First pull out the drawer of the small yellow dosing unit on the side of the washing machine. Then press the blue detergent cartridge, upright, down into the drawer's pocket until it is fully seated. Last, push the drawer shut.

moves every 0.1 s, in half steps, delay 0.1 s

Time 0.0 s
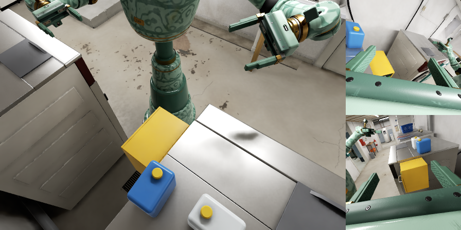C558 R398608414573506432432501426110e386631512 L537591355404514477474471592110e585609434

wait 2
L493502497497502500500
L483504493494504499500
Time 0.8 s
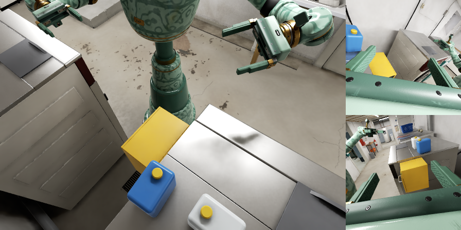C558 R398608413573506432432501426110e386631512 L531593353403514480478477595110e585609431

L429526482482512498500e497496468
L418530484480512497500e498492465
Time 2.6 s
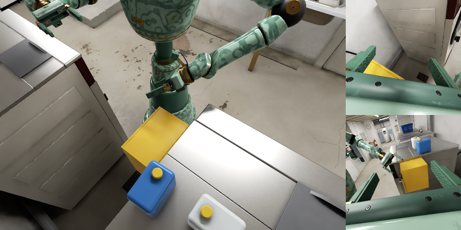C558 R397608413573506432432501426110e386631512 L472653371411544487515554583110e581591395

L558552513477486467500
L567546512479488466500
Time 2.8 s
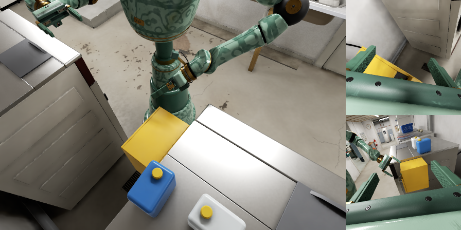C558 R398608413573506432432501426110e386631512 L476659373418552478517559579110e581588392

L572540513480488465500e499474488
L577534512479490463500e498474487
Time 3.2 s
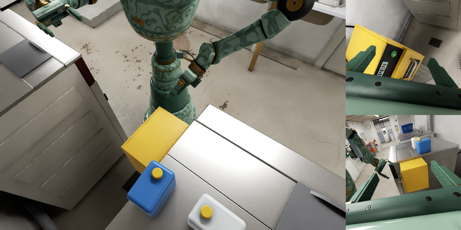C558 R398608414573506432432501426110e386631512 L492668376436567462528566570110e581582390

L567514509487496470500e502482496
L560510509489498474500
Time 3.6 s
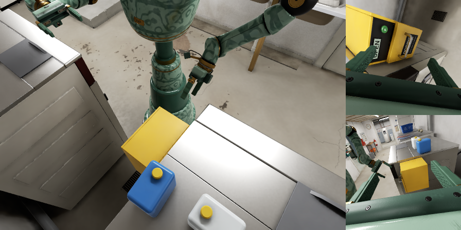C558 R398608413573506432432501426110e386631512 L507672378454575453541565564110e582578389

L525502504496498488500
L514500502
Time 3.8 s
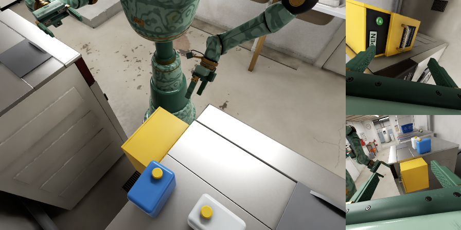C558 R398608413573506432432501426110e386631512 L512672379460577451545563563110e582577389

L504500499499500498500
L500500500
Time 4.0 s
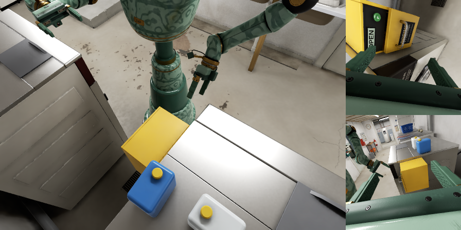C558 R398608413573506432432501426110e386631512 L514672379462578450547563562110e582577389

hold
hold
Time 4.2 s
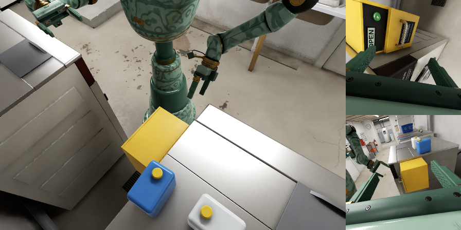C558 R398608413573506432432501426110e386631512 L514673379462578450547563562110e582577389

L491514491500500500460
L485532481500500500460
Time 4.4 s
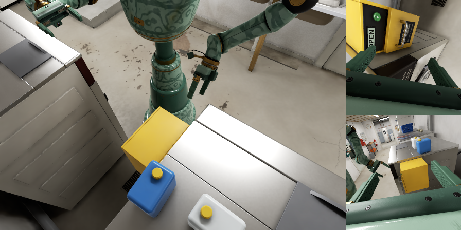C558 R398608414573506432432501426110e386631512 L513674378462578450547563562110e582578389

L480540475500500500460
L479542473500500500460
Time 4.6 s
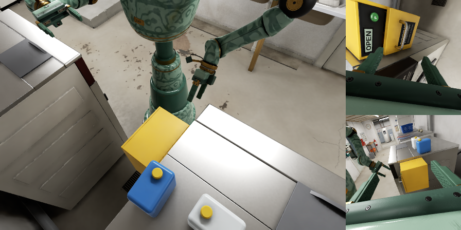C558 R398608414573506432432501426110e386631512 L511677376462578450547563562070e581581390

L477542474500500500460e480542497
L477542474500500500485
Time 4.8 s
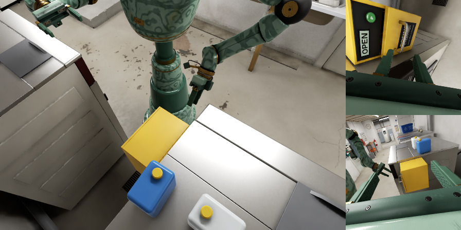C558 R398608413573506432432501426110e386631512 L508683372462578450547563562030e579588390

L476542473
L480544475
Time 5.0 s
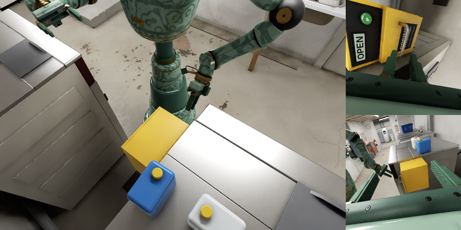C558 R397608413573506432432501426110e386631512 L505688369462578450547563562026e576593390

L480540475
L481538477
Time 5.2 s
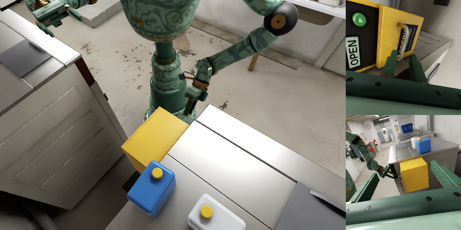C558 R397608413573506432432501426110e386631512 L504692367462578450547563562026e575595390

L482534478
L485532481
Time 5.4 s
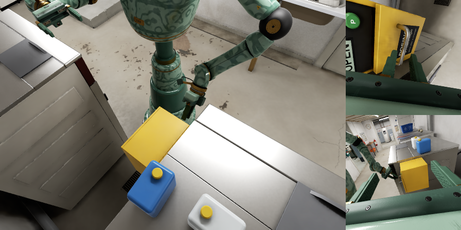C558 R398608413573506432432501426110e386631512 L501696365462578450547563562026e573599390

L486530483
L489524484
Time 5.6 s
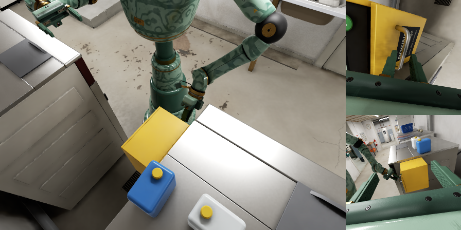C558 R397608413573506432432501426110e386631512 L500700362462578450547563562026e570602390

L493512490
L498504497
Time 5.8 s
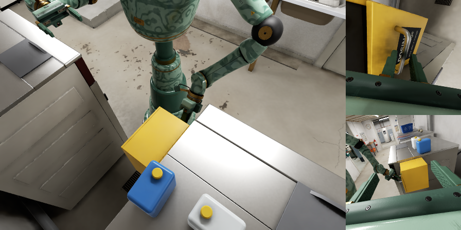C558 R397608413573506432432501426110e386631512 L499702361462578450547563562026e568605390

hold
L501498502500500500474
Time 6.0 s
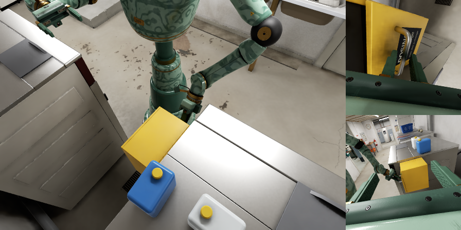C558 R397608413573506432432501426110e386631512 L498703361462578450547563562026e568605390

hold
hold
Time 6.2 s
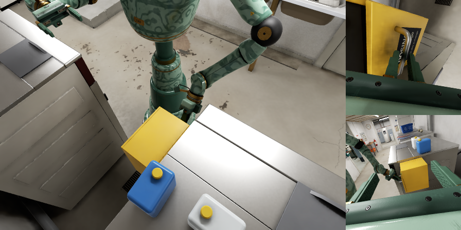C558 R397608413573506432432501426110e386631512 L498702361462578450547563562009e568605390

hold
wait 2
L513500518
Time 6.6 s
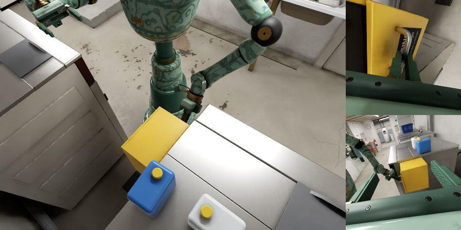C558 R397608413573506432432501426110e386631512 L498702361462578450547563562009e568605390

L528500537
L542500556
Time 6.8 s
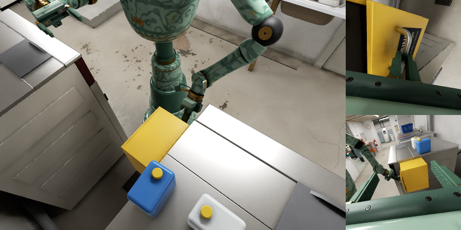C558 R397609413573506432432501426110e386631512 L500702363462577450547563562009e569605390

L549500566
L552500571
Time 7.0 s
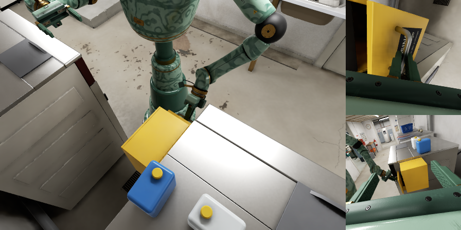C558 R397608413574506433432501426110e386631512 L505702369461577449546564562009e572604392

L552500571
L551500572
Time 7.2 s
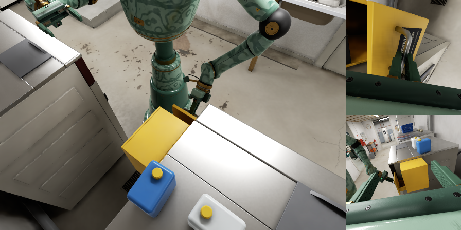C558 R398608413574506433432501426110e386631512 L511702376461577449546564562009e575602395

L548500569
L542500561
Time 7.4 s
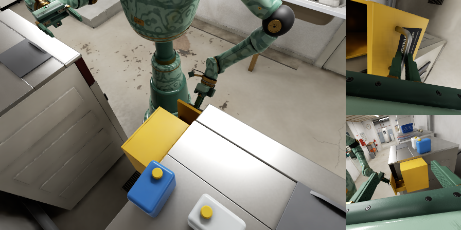C558 R398608413574506433432501426110e386631512 L517702385461577449546564562009e578600398

L536500551
L526500540
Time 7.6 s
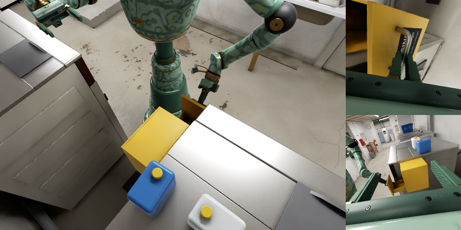C558 R398608413573506432432501426110e386631512 L522702390461577449546564562009e580600400

L518500529
L510500518
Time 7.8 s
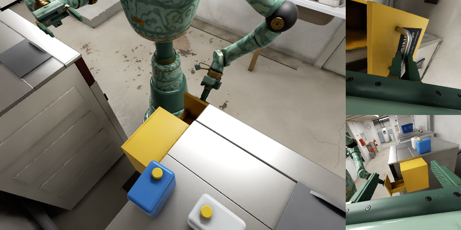C558 R398608413573506432432501426110e386631512 L523702393461577449546564562009e580600400

hold
hold
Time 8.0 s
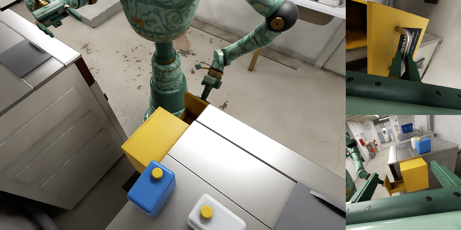C558 R397609413573506432432501426110e386631512 L523702393461577449546564562009e581600400

hold
L500500507502502499517
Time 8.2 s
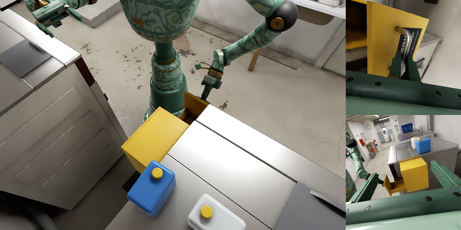C558 R397609413573506432432501426110e386631512 L523702393462577449546564562009e581600400

L499498506
L506480508
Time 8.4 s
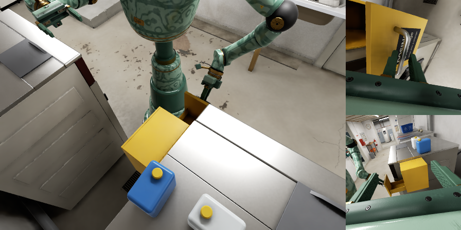C558 R398608413574506433432501426110e386631512 L523702394461577450546563562026e581600400

L512460514502498499505
L502440496505488504500
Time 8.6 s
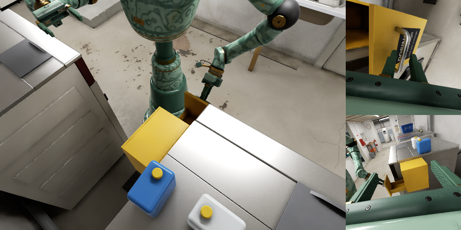C558 R398608414574506433432501426110e386631512 L525699395462578450547563562032e581598400

L488426469510480510505
L476424448512474514500
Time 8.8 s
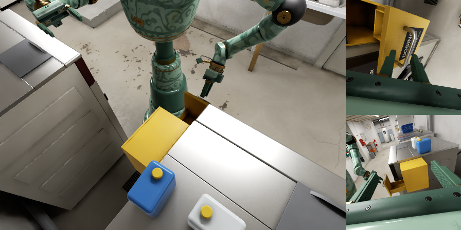C558 R398608414573506432432501426110e386631512 L524690392463578450539562568036e583589396

L466428434513470515505
L463432430513468515500
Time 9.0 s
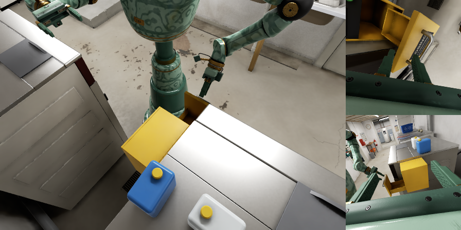C558 R397608413573506432432501426110e386631512 L520682385464579450528560575041e583583393

L465432432513468515505
L465432432511468516500
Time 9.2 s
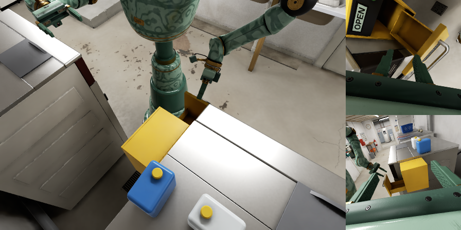C558 R397608413573506432432501426110e386631512 L517676379466580450518558580047e583580391

L466434434513468515504
L467434435513470515500
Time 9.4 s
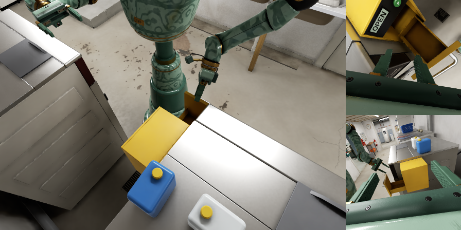C558 R398608413573506432432501426110e386631512 L514669372467580450504554584051e582574389

L467436435513470515506
L466436431513468515500
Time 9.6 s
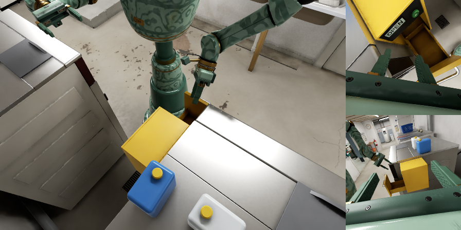C558 R398608413573506432432501426110e386631512 L509660363469581451488548587056e581567387

L466436431513468515506
L466438426514468517500
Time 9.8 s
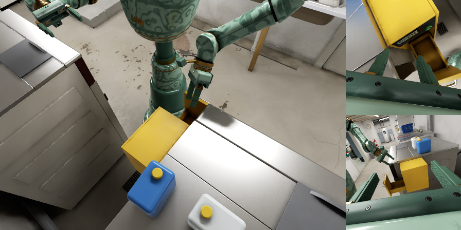C558 R398608413573506432432501426110e386631512 L506655357470582451478544587063e581566386

L468440423514468517507
L467444418513470515500
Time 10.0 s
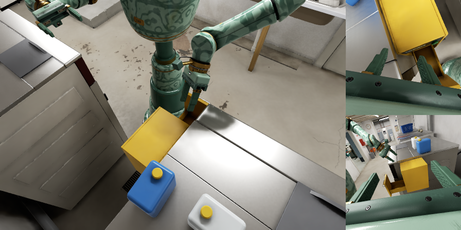C558 R397608414573506432432501426110e386631512 L502648348470583452465537586070e580565386

L466446414512470514508
L468448410512470514500
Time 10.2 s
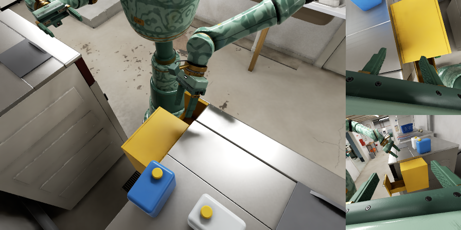C558 R398608414573506432432501426110e386631512 L498642339471584453453531583077e579568385

L470452409512470514509
L470460409512472514500
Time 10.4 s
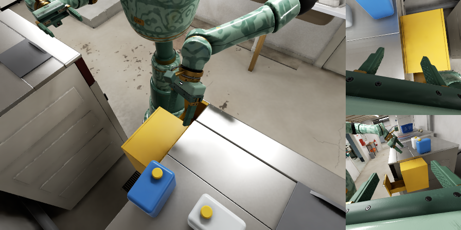C558 R398608413573506432432501426110e386631512 L495636329472584454443524578086e577574383

L471464406510474515509
L473466402509474513500
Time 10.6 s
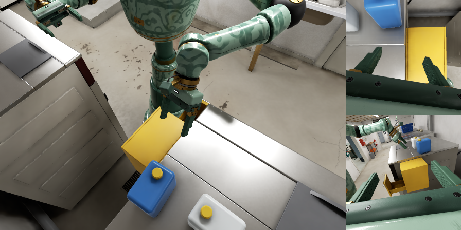C558 R398608413573506432432501426110e386631512 L490631316472585456432515572095e568585378

L475470398510474510510
L476476400510476510500
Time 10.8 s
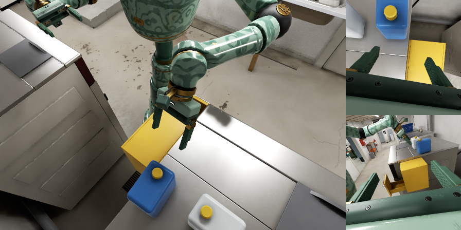C558 R398608413573507432432501426110e386631512 L488628307472586457426510567105e563588376

L478480403507478510504
L483486419505482507500
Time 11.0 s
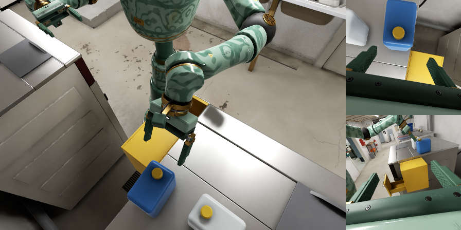C558 R397608413573507432432501426110e386631512 L485625296472587458421504561109e553590371

L490492444503488505500
L497496471
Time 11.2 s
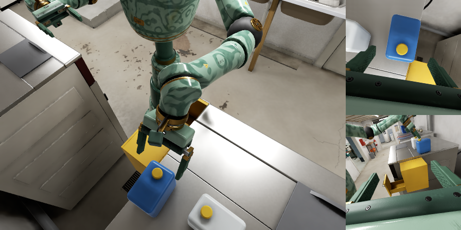C558 R397608413573506432432501426110e386631512 L482624287472587460417499556109e541590366

L501500492497496500500
hold
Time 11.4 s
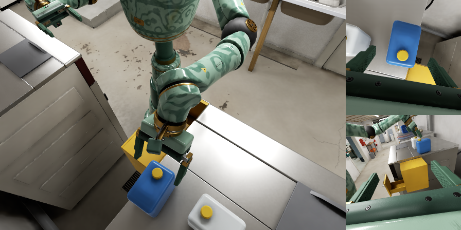C558 R397608413573506432432501426110e386631512 L482623286472587459417499555109e539590366

hold
hold
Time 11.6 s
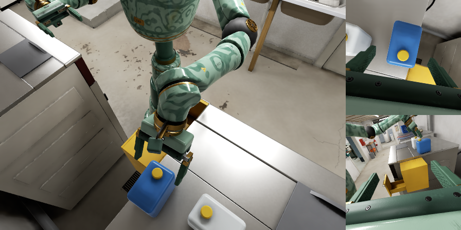C558 R398608413573506432432501426110e386631512 L482624286473587458416500554109e540590366

hold
L495516493
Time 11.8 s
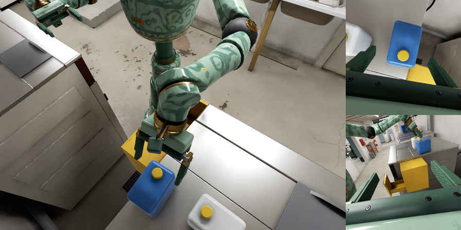C558 R397608413573506432432501426110e386631512 L482624286473587458416500554109e540590366

L489534484
L481548477
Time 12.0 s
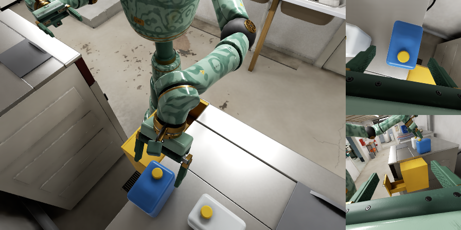C558 R398608414573506432432501426110e386631512 L481626285473587458416500554109e539590366

L480552475500502500497
L481552477
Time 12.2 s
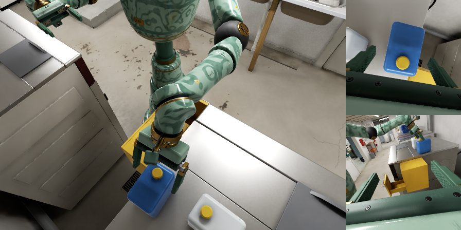C558 R397608413573506432432501426110e386631512 L479634281473587459417500555106e532592365

L485546479
L490538482
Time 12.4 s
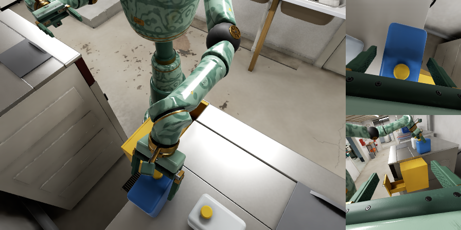C558 R397608413573506432432501426110e386631512 L477638279472587459417500555106e529593365

L492530486
L496516491
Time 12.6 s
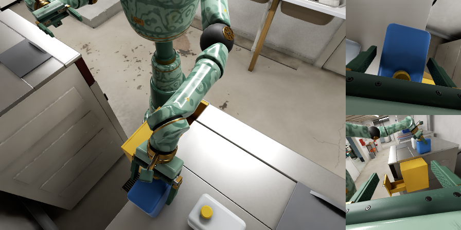C558 R397608413573506432432501426110e386631512 L476642277472587459417500555106e525593365

L498506497
hold
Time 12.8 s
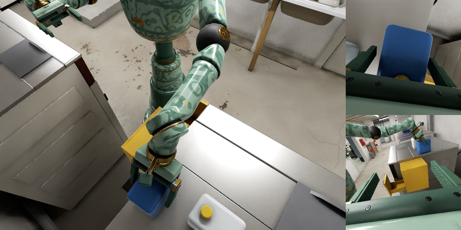C558 R397608413573506432432501426110e386631512 L475643276472587459417500555106e522592365

L501498502500500500460
L501498502500500500460
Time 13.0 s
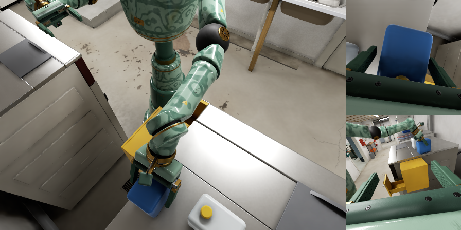C558 R397608413573506432432501426110e386631512 L475643277472587459417500555105e522592365

L500498500500498500460
L500500500500498500460
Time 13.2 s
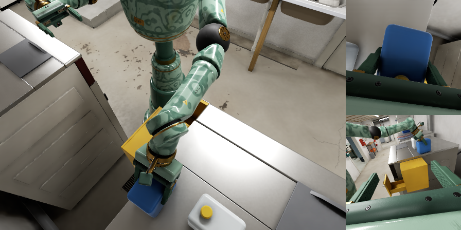C558 R397608413573506432432501426110e386631512 L475643277472587459417500555079e522592365

L500500500500500500490
L500500500500500500490
L500500500500500500490
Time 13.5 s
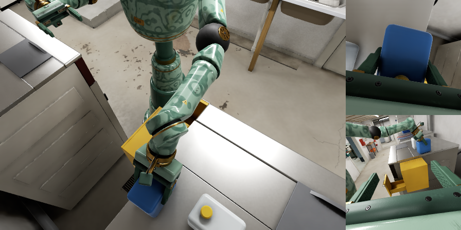C558 R397608413573506432432501426110e386631512 L475643277473587459416500555080e522592365

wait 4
L500474500
L501448504
